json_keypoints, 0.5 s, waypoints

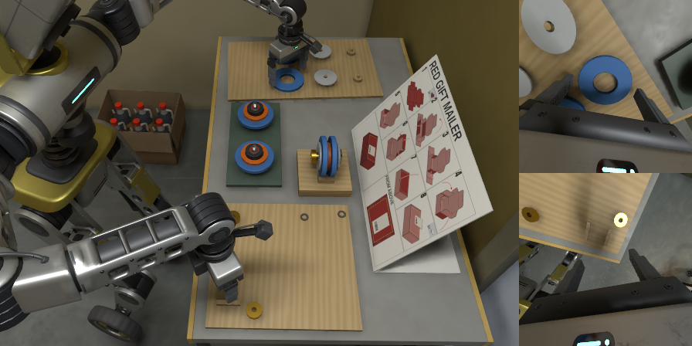R 481 -198 142, 0 0 -100, 76 -65 0, 81. L 390 497 41, 0 0 -100, -51 -86 0, 110. Base. Camera 665 -483 909, -21 56 -80, 94 35 0
{"right": {"points": [481.2, -197.8, 261.6, 442.7, -165.2, 141.6, 519.8, -230.6, 141.7]}, "left": {"points": [389.3, 496.7, 160.7, 356.7, 440.6, 40.7, 422.5, 552.6, 40.7]}, "base": [0.0, 0.0, 0.000]}

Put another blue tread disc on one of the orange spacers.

{"right": {"points": [481.2, -198.0, 261.7, 442.8, -165.3, 141.7, 519.8, -230.7, 141.8]}, "left": {"points": [388.7, 496.6, 143.3, 355.9, 440.5, 23.2, 421.8, 552.5, 23.3]}}
